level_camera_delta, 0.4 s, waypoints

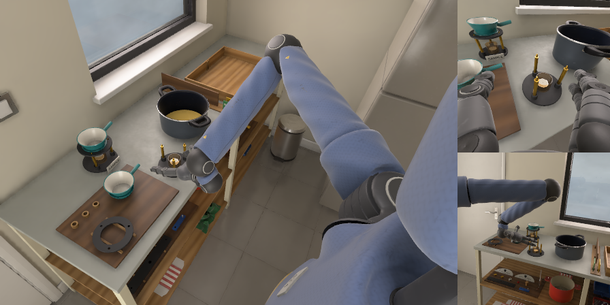R -146 837 751, -57 42 71, 78 0 63, 152, tips 0 -89 177, 15 89 178, -15 85 179. Base. Camera 1825, 6 72 69, 100 -8 0

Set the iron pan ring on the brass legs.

R479484473479498478500t500498499i500501499m500506499 B500500500
